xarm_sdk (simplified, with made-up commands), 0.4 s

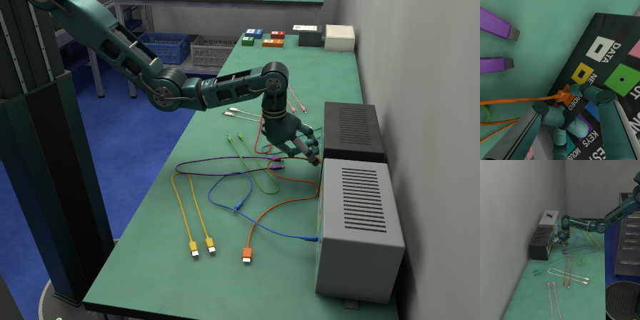R 655 180 903, 63 21 -75, 73 19 66, 39, tips 0 30 106, 23 13 153, -23 13 152. Base. Camera 868 -692 1488, -36 75 -56, 91 42 -1
arm.set_servo_cartesian([655.2, 179.9, 903.4, 138.5, -2.3, 106.3])
arm.set_gripper_position(222)
arm.move_thumb(0.0, 29.5, 106.2)
arm.move_index(23.2, 13.4, 153.0)
arm.move_middle(-23.0, 13.3, 152.5)
base.move(0.0, 0.0, 0.0)

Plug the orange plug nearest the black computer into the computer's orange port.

arm.set_servo_cartesian([640.0, 179.5, 900.1, 135.4, -0.8, 105.6])
arm.set_gripper_position(224)
arm.move_thumb(0.0, 29.1, 105.9)
arm.move_index(23.3, 13.6, 153.0)
arm.move_middle(-23.6, 13.1, 152.4)
base.move(0.2, 0.0, 0.0)
